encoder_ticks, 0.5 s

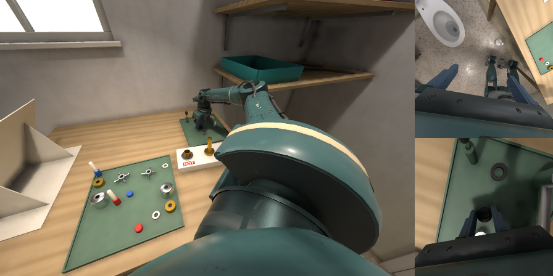R joints 94 74 -116 53 -71 58 -15, 461 -668 849, 25 -5 -97, -19 -98 0, 33. L joints -5 125 38 118 -45 96 -136, 308 281 1162, 0 0 -100, 0 -100 0, 110. Torso joints 364. Base. Head -61 38. Camera 73 -76 1305, 39 -69 -61, -87 -49 0
3112,2891,723,2648,1240,2705,1882,33,1986,3468,2475,3388,1533,3144,500,110,364,0,0,2048,1360,2479

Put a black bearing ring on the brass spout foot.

3274,3112,783,3044,996,2862,2111,0,1986,3467,2475,3387,1533,3144,500,110,364,0,0,2048,1360,2479
